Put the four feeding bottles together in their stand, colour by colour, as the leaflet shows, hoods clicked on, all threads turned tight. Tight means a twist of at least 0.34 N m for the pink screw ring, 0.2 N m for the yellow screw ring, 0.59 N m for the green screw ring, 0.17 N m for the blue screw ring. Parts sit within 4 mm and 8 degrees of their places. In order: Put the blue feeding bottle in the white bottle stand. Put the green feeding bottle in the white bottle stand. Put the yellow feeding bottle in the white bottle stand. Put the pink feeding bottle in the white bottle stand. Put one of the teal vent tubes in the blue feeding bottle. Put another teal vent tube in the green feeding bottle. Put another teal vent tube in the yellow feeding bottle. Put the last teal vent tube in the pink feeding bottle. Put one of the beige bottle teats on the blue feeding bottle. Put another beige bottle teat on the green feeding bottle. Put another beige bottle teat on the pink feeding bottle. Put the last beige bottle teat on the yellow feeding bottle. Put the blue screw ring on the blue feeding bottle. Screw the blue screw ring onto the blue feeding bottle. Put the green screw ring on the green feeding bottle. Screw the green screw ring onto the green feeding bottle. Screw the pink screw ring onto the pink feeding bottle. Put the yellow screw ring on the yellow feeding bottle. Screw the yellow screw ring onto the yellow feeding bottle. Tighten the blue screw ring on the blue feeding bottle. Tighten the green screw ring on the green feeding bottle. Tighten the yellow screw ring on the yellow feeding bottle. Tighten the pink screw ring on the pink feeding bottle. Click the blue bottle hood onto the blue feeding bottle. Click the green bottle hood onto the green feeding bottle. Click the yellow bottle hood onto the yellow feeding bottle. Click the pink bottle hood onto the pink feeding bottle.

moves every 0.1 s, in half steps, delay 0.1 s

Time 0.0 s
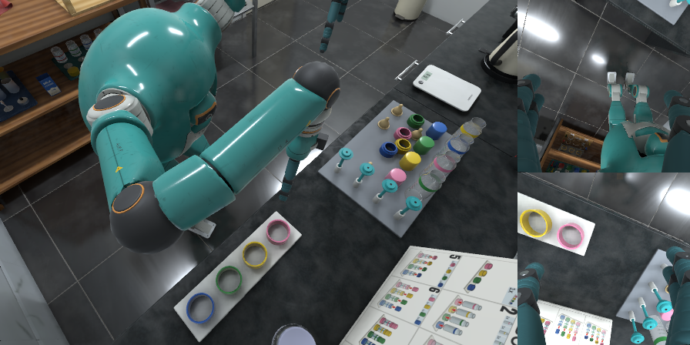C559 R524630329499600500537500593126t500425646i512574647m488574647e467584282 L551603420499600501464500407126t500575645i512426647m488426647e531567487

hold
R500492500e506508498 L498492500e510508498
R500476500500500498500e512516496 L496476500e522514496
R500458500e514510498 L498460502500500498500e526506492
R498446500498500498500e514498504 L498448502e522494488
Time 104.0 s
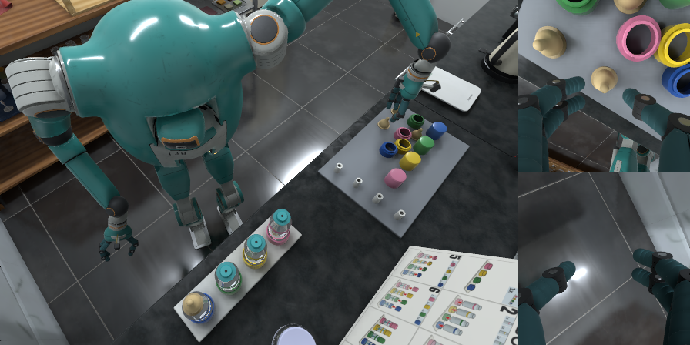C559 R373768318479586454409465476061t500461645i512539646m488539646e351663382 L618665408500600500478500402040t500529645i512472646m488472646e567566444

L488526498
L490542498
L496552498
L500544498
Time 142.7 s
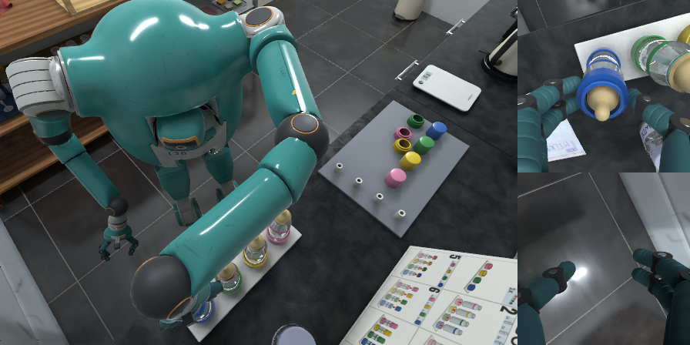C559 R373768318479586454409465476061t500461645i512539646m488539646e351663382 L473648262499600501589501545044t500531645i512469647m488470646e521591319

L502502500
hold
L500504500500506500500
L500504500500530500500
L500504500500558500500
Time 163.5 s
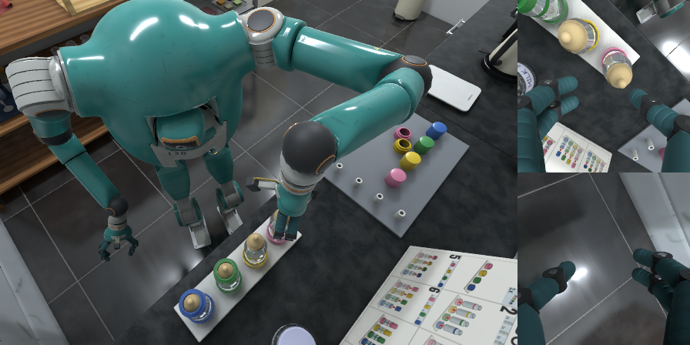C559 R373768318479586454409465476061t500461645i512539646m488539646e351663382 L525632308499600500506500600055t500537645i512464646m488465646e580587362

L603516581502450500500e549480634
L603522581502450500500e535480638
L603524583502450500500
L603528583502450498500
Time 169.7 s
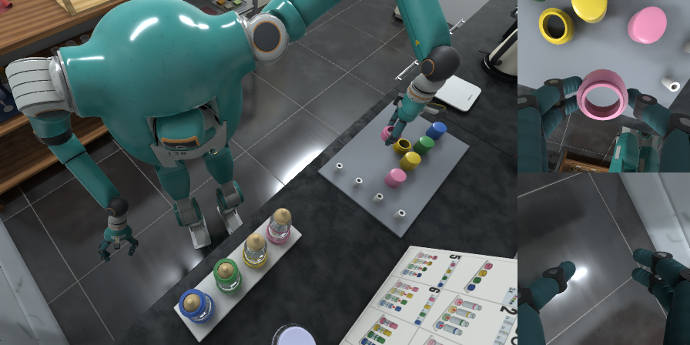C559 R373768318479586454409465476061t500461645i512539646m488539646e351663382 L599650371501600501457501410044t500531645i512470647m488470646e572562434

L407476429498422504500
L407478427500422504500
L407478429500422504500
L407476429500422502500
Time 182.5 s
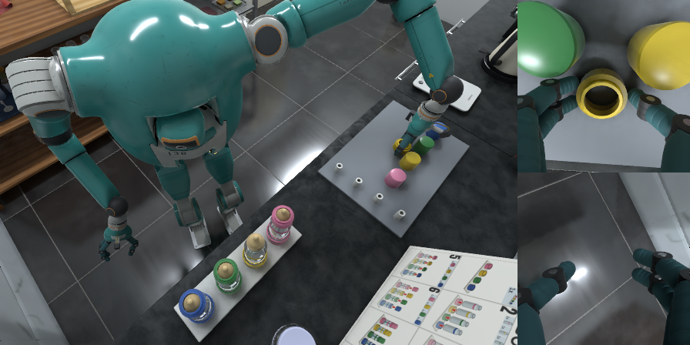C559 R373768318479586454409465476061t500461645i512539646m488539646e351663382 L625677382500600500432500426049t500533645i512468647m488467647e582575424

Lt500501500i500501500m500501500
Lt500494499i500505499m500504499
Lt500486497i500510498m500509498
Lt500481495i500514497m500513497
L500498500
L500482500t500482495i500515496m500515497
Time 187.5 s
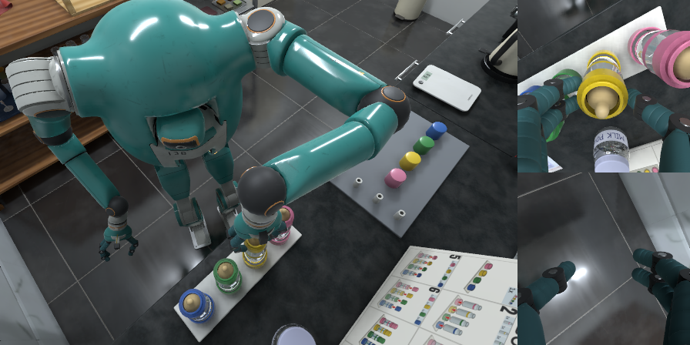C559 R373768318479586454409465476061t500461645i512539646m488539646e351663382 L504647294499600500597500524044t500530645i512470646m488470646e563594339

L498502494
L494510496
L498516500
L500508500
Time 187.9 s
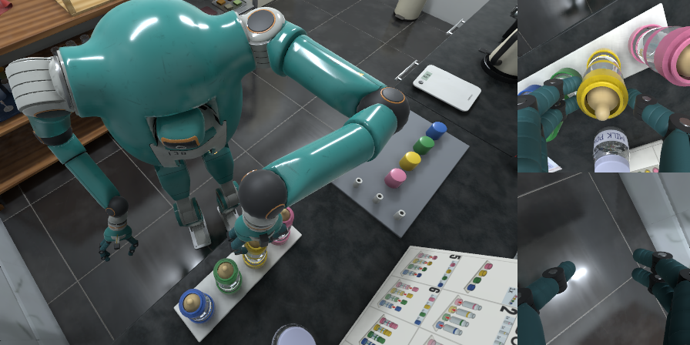C559 R373768318479586454409465476061t500461645i512539646m488539646e351663382 L504648293499600500597500524044t500531645i512470646m488470646e563595339

L500502500
L500500500
hold
hold
L500502502500528500500
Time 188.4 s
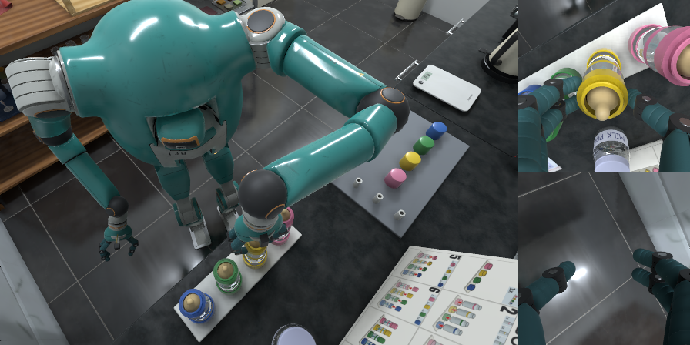C559 R373768318479586454409465476061t500461645i512539646m488539646e351663382 L504648293500600500597500524044t500531645i512470646m488470646e563595339

L500504500500560500500
L500504500498588500500
L500504502498606500500
L500504502498616500500
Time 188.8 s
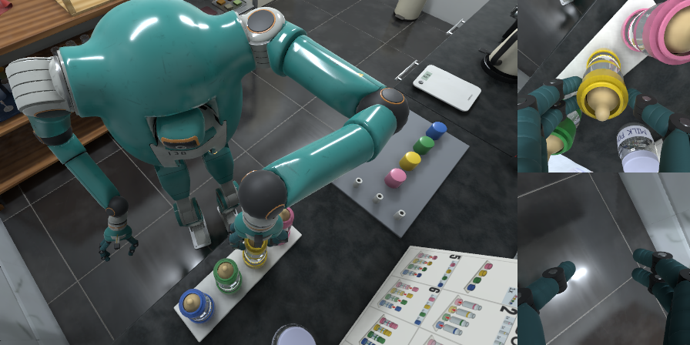C559 R373768318479586454409465476061t500461645i512539646m488539646e351663382 L504648293500600500599500485044t500531645i512470646m488470646e563595339

L500504500498618500500
L500504500498616500500
L502504500498616498500
L502504500498616498500
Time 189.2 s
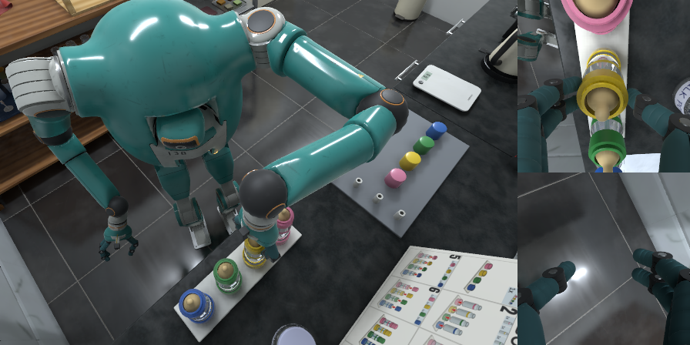C559 R373768318479586454409465476061t500461645i512539646m488539646e351663382 L504648293499600500552500415044t500531645i512470646m488470646e563596339

L500504500498616500500
L500504500498616500500
L502504500498616500500
L502504500498616498500
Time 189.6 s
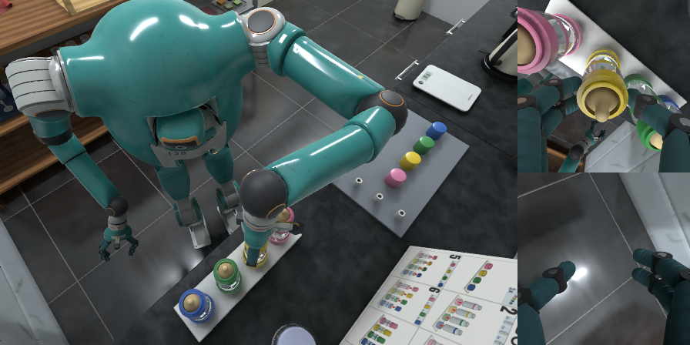C559 R373768318479586454409465476061t500461645i512539646m488539646e351663382 L504648293499600500469500405044t500531645i512470646m488470646e563597339

L500504500498616498500
L500504500498618500500
L502504500498616500500
L502504500498616500500
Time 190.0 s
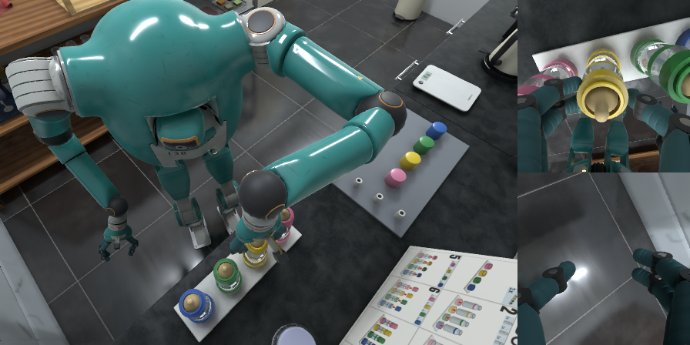C559 R373768318479586454409465476061t500461645i512539646m488539646e351663382 L504648293499600500407499462044t500531645i512470646m488470646e563597339

L500504500498616500500
L500506500498616500500e500496500
L500504500498616500500
L500504500498616498500
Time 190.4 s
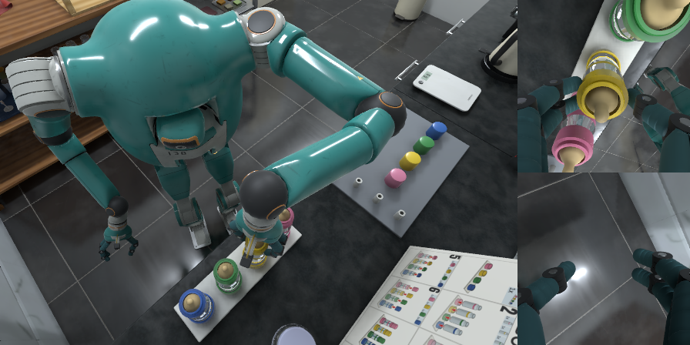C559 R373768318479586454409465476061t500461645i512539646m488539646e351663382 L504648293499600500411499546044t500531645i512470646m488470646e563597339

L500506500498616500500
L500504500498616500500
L502504500498616500500
L500504500498616500500
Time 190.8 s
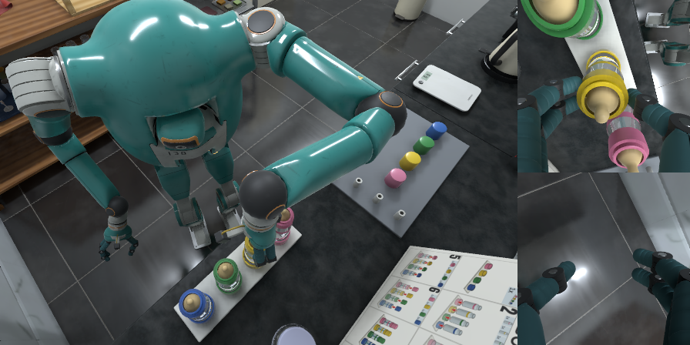C559 R373768318479586454409465476061t500461645i512539646m488539646e351663382 L504648294499600500478500598044t500531645i512470646m488470646e563597339

L500504500498614500500
L500504500498598500500
L500504500498576500500
L500504498498542500500
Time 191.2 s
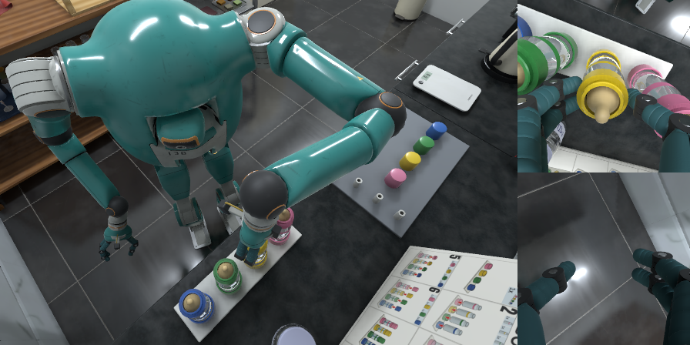C559 R373768318479586454409465476061t500461645i512539646m488539646e351663382 L504648294499600500556500583044t500531645i512470646m488470646e563598339

L500504498500516500500
hold
hold
L500502500t500486496i500511498m500511497
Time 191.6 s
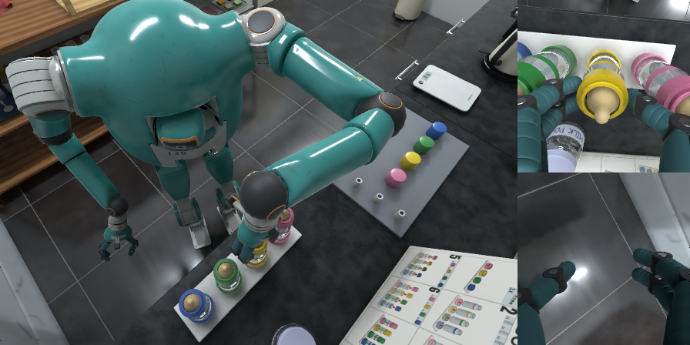C559 R373768318479586454409465476061t500461645i512539646m488539646e351663382 L504648293499600500570500571044t500531645i512470646m488470646e563598339

Lt500495499i500504499m500504499
L500500500t500501500i500499500m500499500
L500498500t500502500i500498500m500498500
L500484500t500503500i500497500m500497500
L500468500t500503500i500496500m500496500
L500448500500496500500t500503500
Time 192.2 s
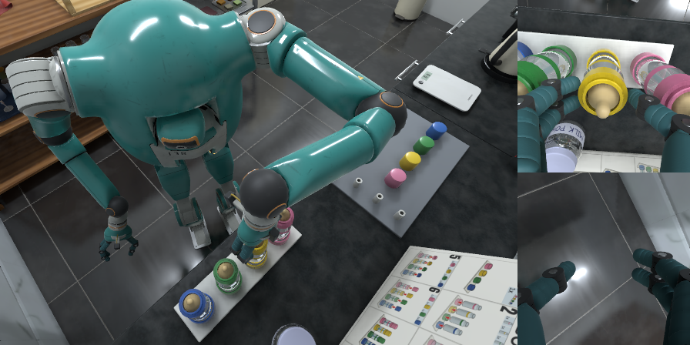C559 R373768318479586454409465476061t500461645i512539646m488539646e351663382 L504645293499600500570501571051t500535645i512466646m488467646e563596339

L500436498500490500500
L508442490500474500500
L520460478500454500500t500501500
L536478462502434500500
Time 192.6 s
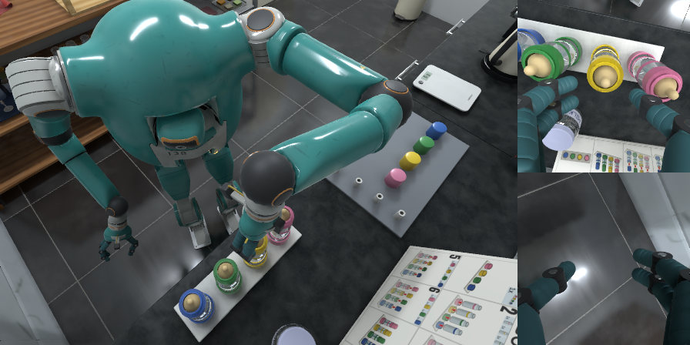C559 R373768318479586454409465476061t500461645i512539646m488539646e351663382 L506633291499600500555501584055t500537645i512464646m488465646e562590339

L550488444500420498500
L559494433500414498500
L561496429500414500500
L553496438500422500500
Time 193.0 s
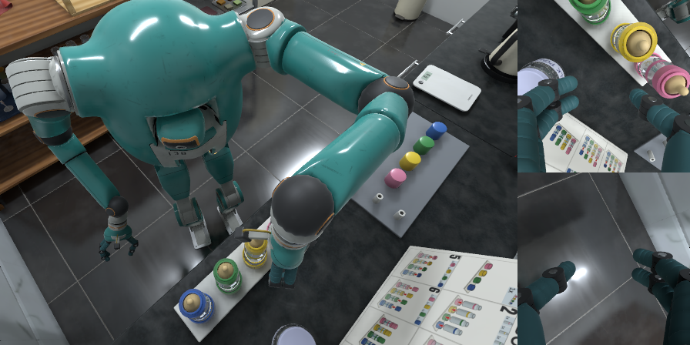C559 R373768318479586454409465476061t500461645i512539646m488539646e351663382 L517631280500600500502500600055t500537645i512464646m488465646e561588338

L546496450500430498500
L532498466500450498500
L518498478498468500500
L508500490498486500500
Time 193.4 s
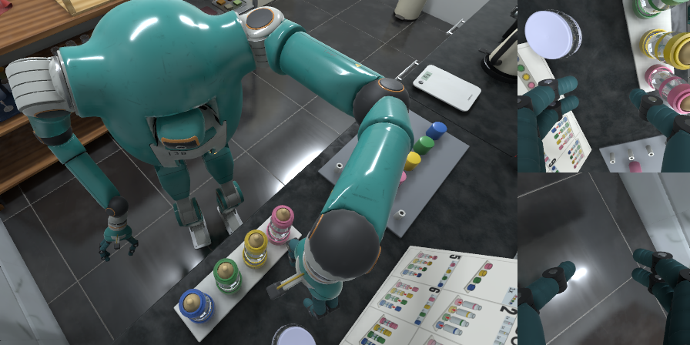C559 R373768318479586454409465476061t500461645i512539646m488539646e351663382 L526630269500600500455500590055t500537645i512464646m488465646e557587335

L502500498
hold
hold
B500500499
B498503493
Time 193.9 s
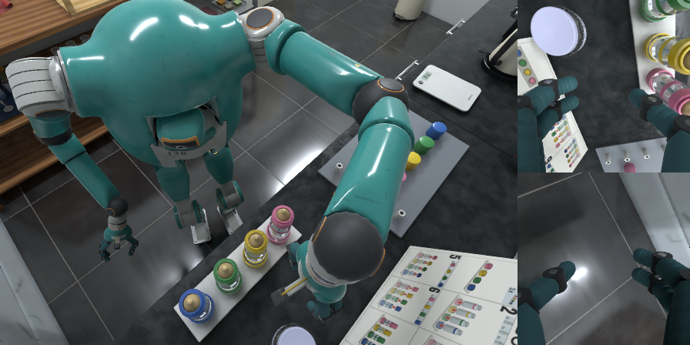C559 R373768318479586454409465476061t500461645i512539646m488539646e351663382 L526630269500600500454500589055t500537645i512464646m488465646e557587335

B496507481
B493511467
B490515455
B487519445
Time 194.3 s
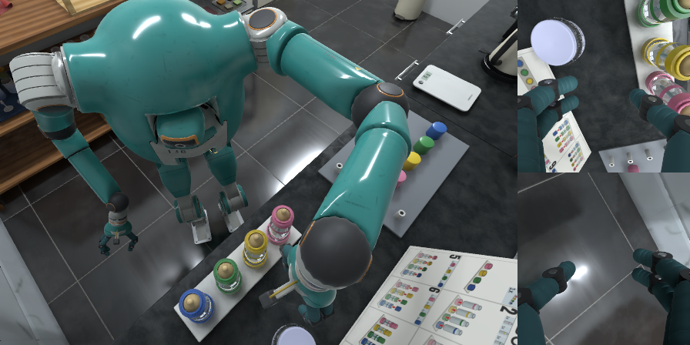C559 R371768325476586456408465481061t500461645i512539646m488539646e353663390 L521630267500600500459500591055t500537645i512464646m488465646e556587332

B486522436
B485525430
B484526427
B484525426
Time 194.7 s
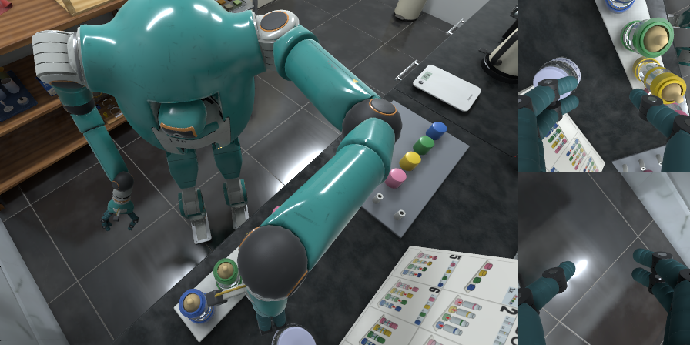C559 R367768354467586462406465501061t500461645i512539646m488539646e365663425 L501630265500600500480500598055t500537645i512464646m488465646e547587319

B485524428
B486523434
B488521441
B489517450
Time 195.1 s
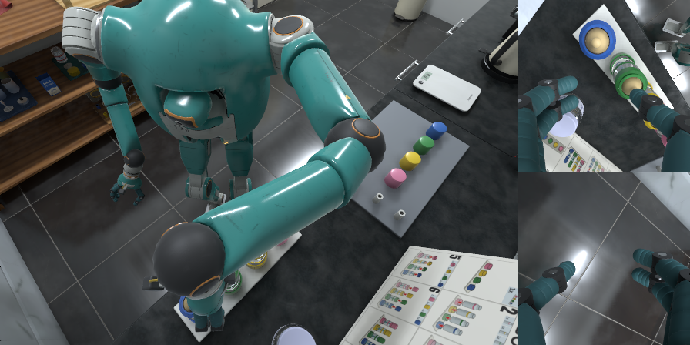C559 R368768379461586468408465519061t500461645i512539646m488539646e377663446 L483630266500600500499500600055t500537645i512464646m488465646e540587311

B491513461
B494509474
B498504488
hold
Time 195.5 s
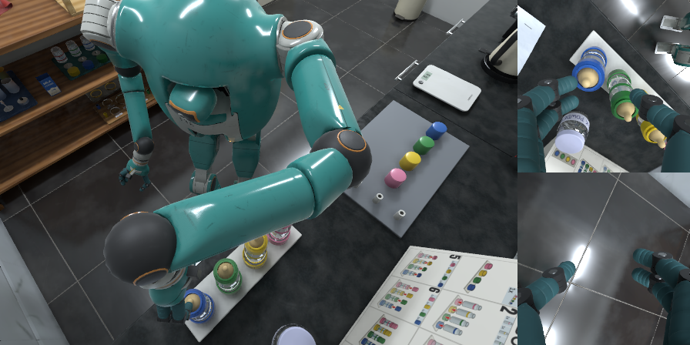C559 R371768395457586473411465531061t500461645i512539646m488539646e389663460 L472630269500600500512500599055t500537645i512464646m488465646e534587306

hold
hold
hold
hold
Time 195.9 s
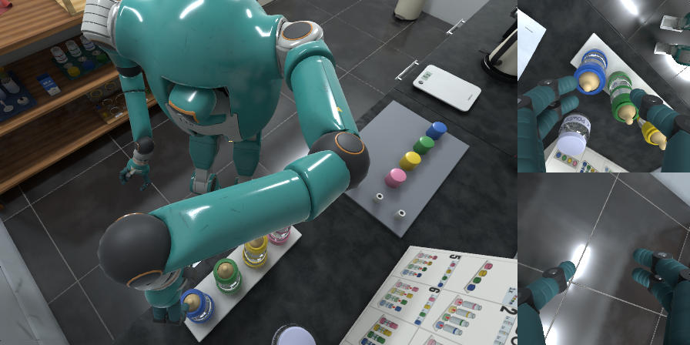C559 R371768395457586474411465531061t500461645i512539646m488539646e389663460 L471630268500600500512500599055t500537645i512464646m488465646e534587306

hold
R510484456490486502500 L500500500500488500500
R523466410478470504500 L500500500500470500500
R535450384470460504500 L500500498500444500500
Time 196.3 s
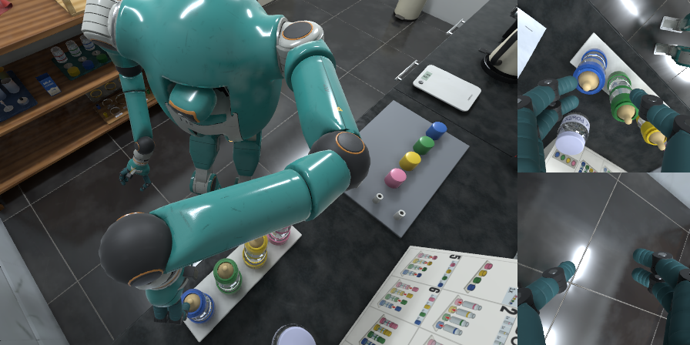C559 R372766391458585470410466528061t500461645i512539646m488539646e389663460 L471630268500600500508500600055t500537645i512464646m488465646e534587306

R543438376468456504500 L498502498502420500500
R549426370466452504500 L498502498502404500500
R557416369464450506500 L500500498500396500500
R565404371460448506500 L500500496500392500500
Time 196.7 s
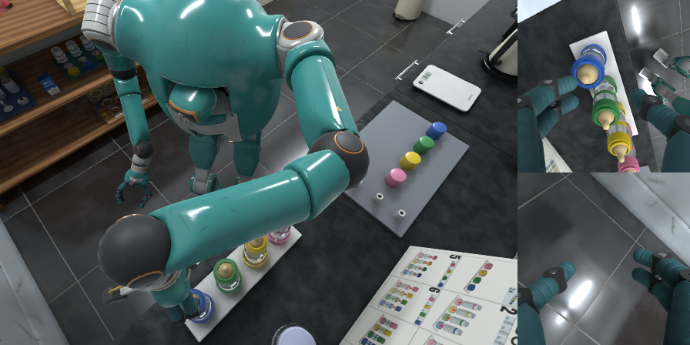C559 R382753363470573439406467506061t500461645i512539646m488539646e384664455 L471630268500600500455500589055t500537645i512464646m488465646e533586306

R573394379460448504500e474506468 L500502496502392500500
R575388391462448502500e470504466 L498502496502392500500
R577384401462450502500e464502458 L498502496500392500500
R575386415464454500500e462500452 L498502494500392500500
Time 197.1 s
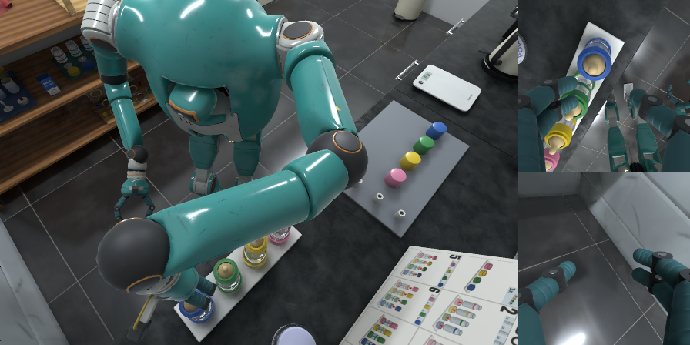C559 R398730336498551414410462480061t500461645i512539646m488539646e377665448 L471631267500600500404500527055t500537645i512464646m488465646e532586306

R573386427466456498500e460498446 L500502494500392500500
R573388435470458496500e457496442 L498504494502390500500
R570392443474460492500 L498504494502390500500
R564400451478464490500 L498502494500392500500
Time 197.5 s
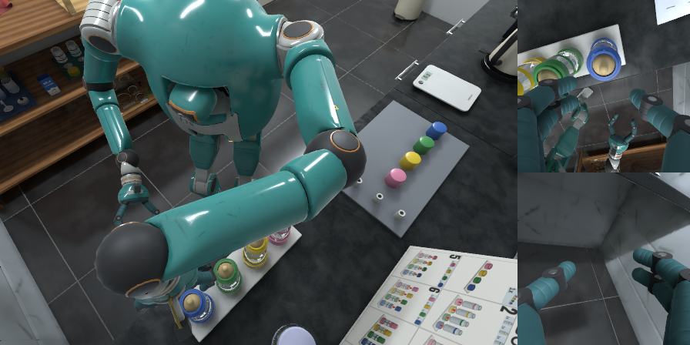C559 R418701317532525409421455459061t500461645i512539646m488539646e365664431 L470631266500600501421501439055t500537645i512464646m488465646e531586306

R560408457484468488500 L498502494500392500500
R552416460490472484500 L498504494500392500500
R548424458492476482500 L498504494500392500500
R544436456498480482500 L500502494500392500500
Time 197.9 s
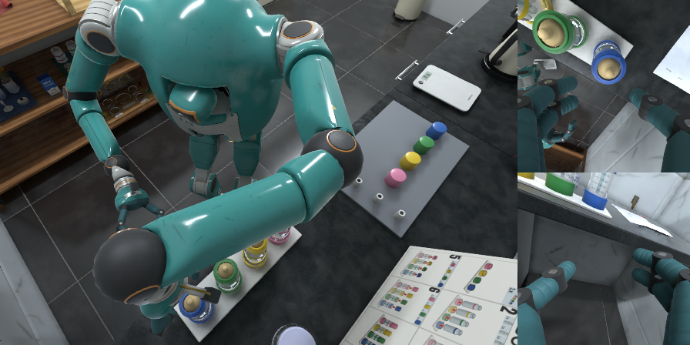C559 R431681308554511417427458447061t500461645i512539646m488539646e358662415 L470632264500600500491500400055t500537645i512464646m488465646e530586306

R542444454502482482500 L500500496502392500500
R538452450506486482500 L500502496502392502500
R538460446510490482500 L498502496500390500500
R538468446514494484500 L500502496500392500500
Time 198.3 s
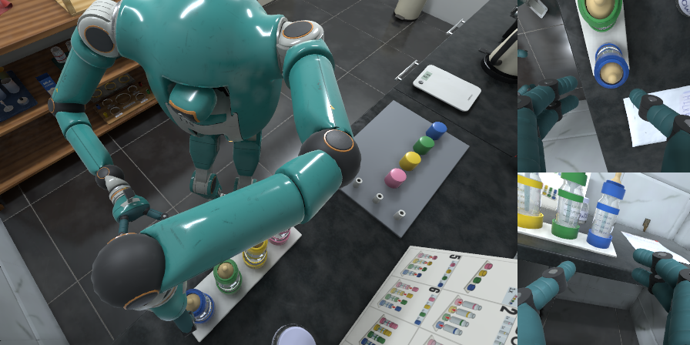C559 R439670298564504423428468438061t500461645i512539646m488539646e356659401 L470632264500600500559500419055t500537645i512464646m488465646e530586306

R540476444516496484500 L500500498500394500500
R541482442516498484500e511476416 L500502498502398500500
R544486444516500486500 L500500498502410500500
R542492448516500490500 L500500500500436500500
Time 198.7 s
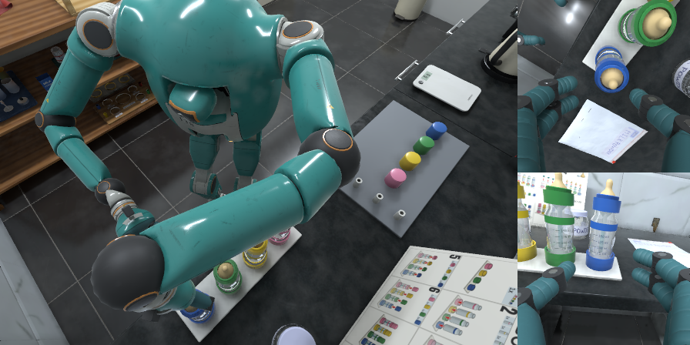C559 R449665286567504426428484433061t500461645i512539646m488539646e358654382 L470633263500600500599500486055t500537645i512464646m488465646e529585306

R542496454516500490500 L500500500500460500500
R540498460514500492500e521474436 L500500498500480502500
R536498466512502496500e519470442
R522500480e512480466 L500500500500500500500
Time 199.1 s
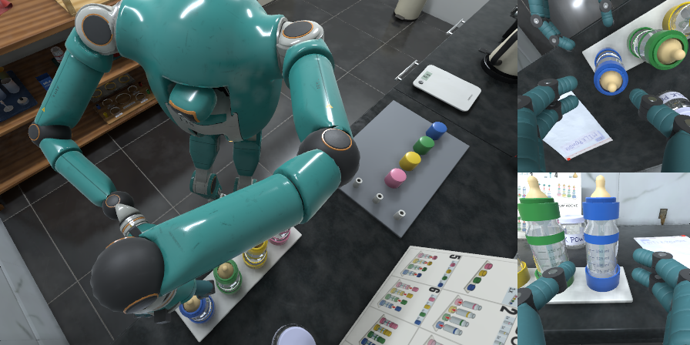C559 R458664276568507427427498432061t500461645i512539646m488539646e363649367 L470633263500600500598500521055t500537645i512464646m488465646e529585306

R508500494502500500500e504492488
Re498498498
hold
R500500498 L502502500
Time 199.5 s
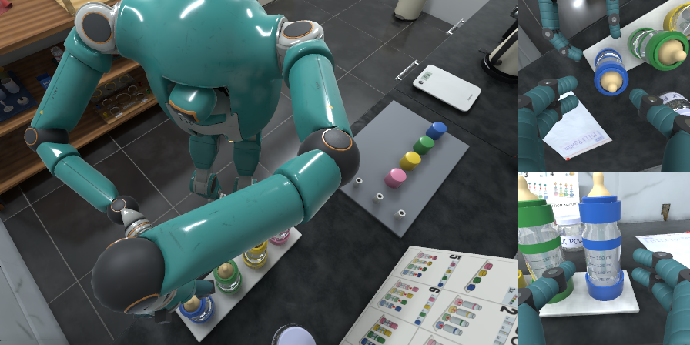C559 R461664273567509427426500432061t500461645i512539646m488539646e365647363 L470633263500600500598500521055t500537645i512464646m488465646e529585306

R510504490 L510516500
R522508480 L520534498
R534508468500498500500 L518554496
R538502460500496500500 L510568498
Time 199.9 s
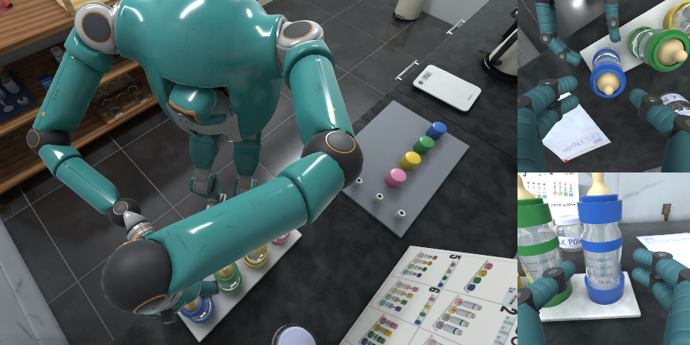C559 R463665271567509427426500432061t500461645i512539646m488539646e367648361 L472636263500600500598500521055t500537645i512464646m488465646e532587306

R530498466 L504558500
R520500478 L502538500
R510500490500500500500 L500518500
hold
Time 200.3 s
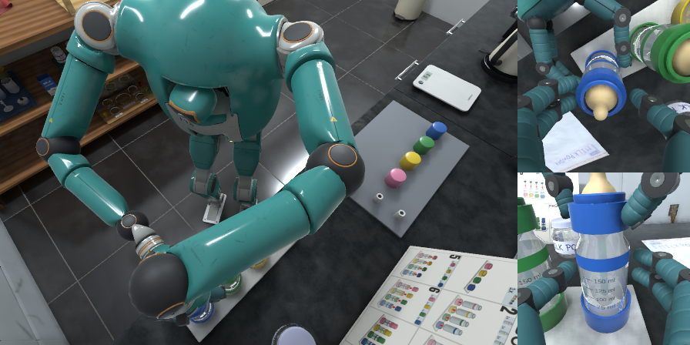C559 R470665264569509428428500431061t500461645i512539646m488539646e375648355 L473648262500600500598500521055t500537645i512464646m488465646e534593305

hold
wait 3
R500502502
hold
hold
